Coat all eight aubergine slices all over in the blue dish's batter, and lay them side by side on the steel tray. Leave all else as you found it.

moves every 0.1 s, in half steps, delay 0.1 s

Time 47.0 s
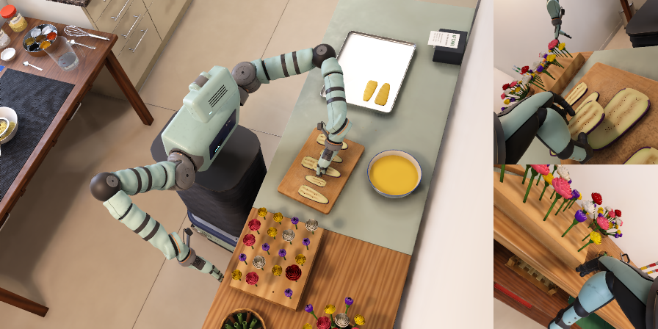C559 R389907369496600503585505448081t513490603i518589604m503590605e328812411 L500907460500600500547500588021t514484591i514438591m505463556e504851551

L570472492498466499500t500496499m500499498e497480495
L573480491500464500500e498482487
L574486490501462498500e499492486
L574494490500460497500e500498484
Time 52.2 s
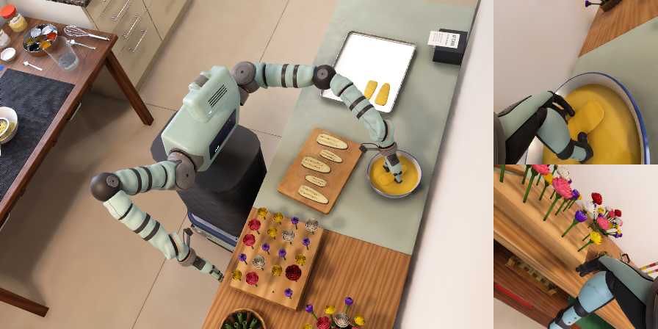C559 R389907369496600503585505448081t513490603i518589604m503590605e328811411 L557914451500600500452500588021t514484591i514438591m505462554e503856530

L499492502
L499492502
L497494503
L497494503
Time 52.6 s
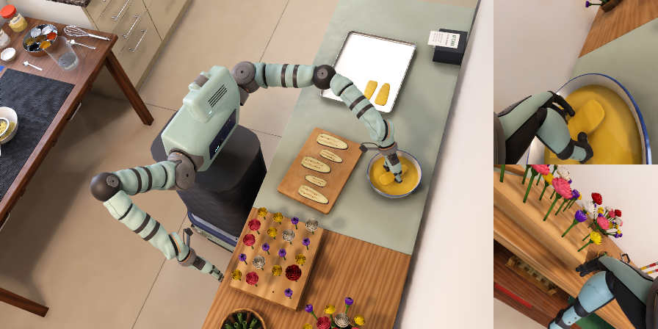C559 R389907369496600503585505448081t513490603i518589604m503590605e328811411 L557914451500600500452500588021t514484591i514438591m505462554e503856530

L497492503
L499492502
L499492502
L497494503
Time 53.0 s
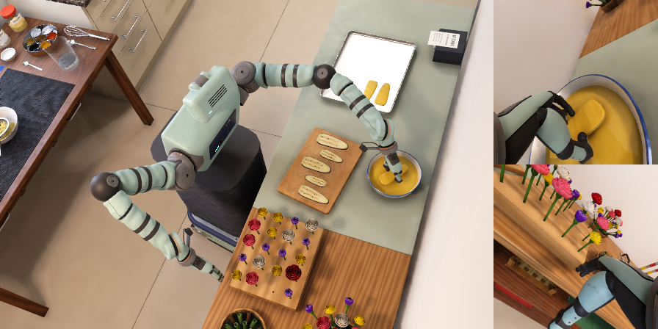C559 R389907369496600503585505448081t513490603i518589604m503590605e328811411 L557913451500600500452500588021t514484591i514438591m505462554e503855530

L497494503
L497492503
hold
L497494503
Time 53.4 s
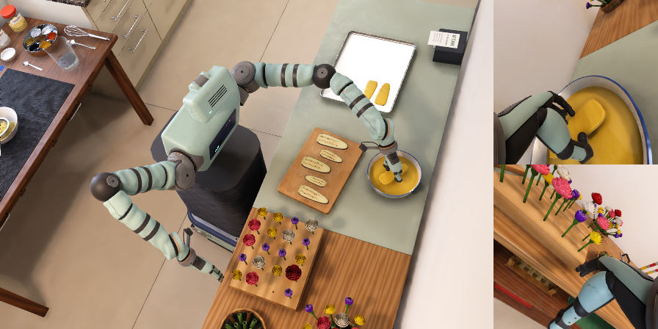C559 R389907369496600503585505448081t513490603i518589604m503590605e328811411 L557912451500600500452500588021t514484591i514438591m505462554e503855530

L499494502
L500494503
L497494503
hold
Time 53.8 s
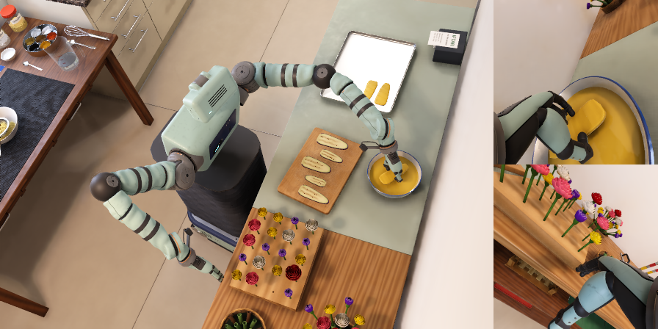C559 R389907369496600503585505448081t513490603i518589604m503590605e328811411 L557911451500600500452500588021t514484591i514438591m505462554e503855530

hold
hold
hold
L499476504502500501500
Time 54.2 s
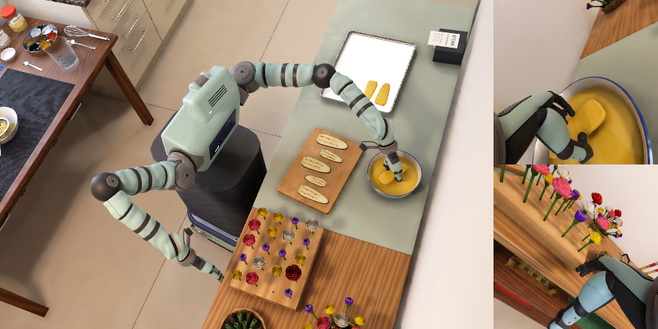C559 R389907369496600503585505448081t513490603i518589604m503590605e328811411 L557911451500600500452500588021t514484591i514438591m505462554e503855530

L498456509
L496452533500494500500e501462527
L492458562500490500500
L488474587500486500500
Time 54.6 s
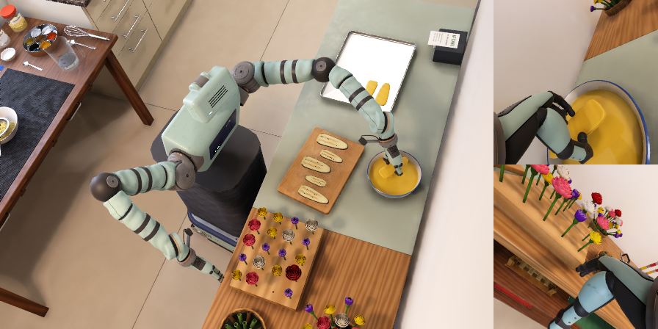C559 R389907369496600503585505448081t513490603i518589604m503590605e327812411 L556903458500600500449500586021t514484591i514438591m505462554e503847537

L490490602500484500500
L490498607502482501500
L489498609502482501500
L487496607502484501500e477478583
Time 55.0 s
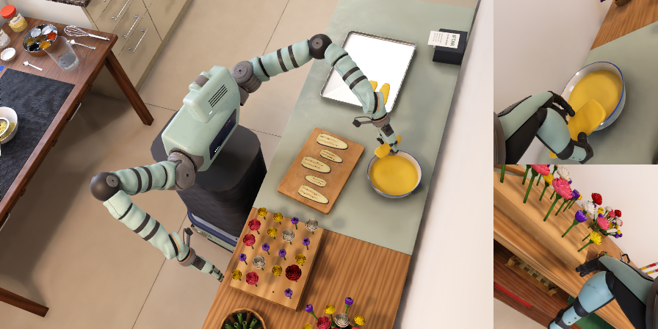C559 R389907369496600503585505448081t513490603i518589604m503590605e327812411 L554902480500600500438500578021t514484591i514438591m505462554e500840558

L489498606502484501500
L489498606502482501500
L487498607500482500500
L487498607500482500500
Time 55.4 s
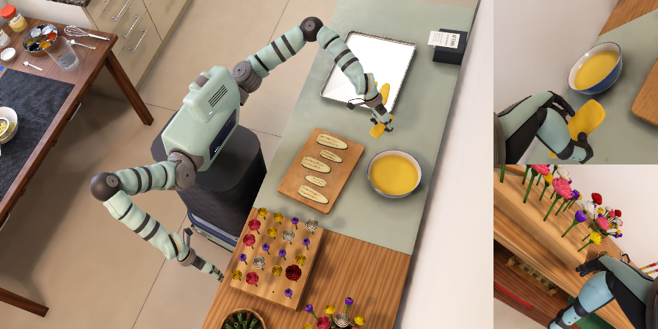C559 R389907369496600503585505448081t513490603i518589604m503590605e327812411 L552902503500600500428500570021t514484591i514438591m505462554e493838577

L489498606502482501500
L489498606502482501500
L486498606502482501500
L480498604502482501500
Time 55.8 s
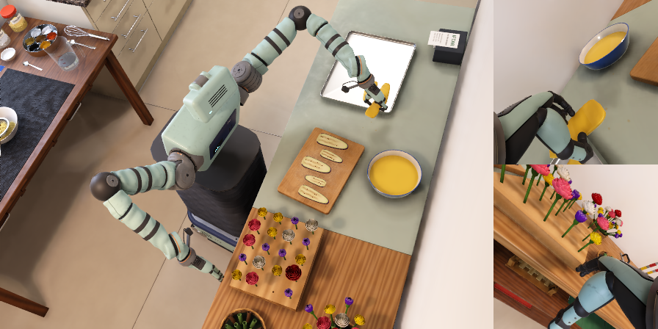C559 R389907369496600503585505448081t513490603i518589604m503590605e327812411 L550902527500600500419500559021t514484591i514438591m505462554e482840594

L472500600502482501500
L462502597500482500500
L453508592500484500500
L452520580502486501500
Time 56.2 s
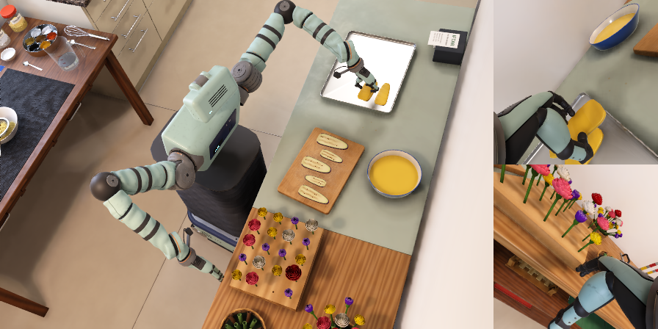C559 R389907369496600503585505448081t513490603i518589604m503590605e328812411 L542903548500600500412500548021t514484591i514438591m505462554e467844608

L455534565502486501500e447522534
L470550538e476518516
L487558515
L496546505
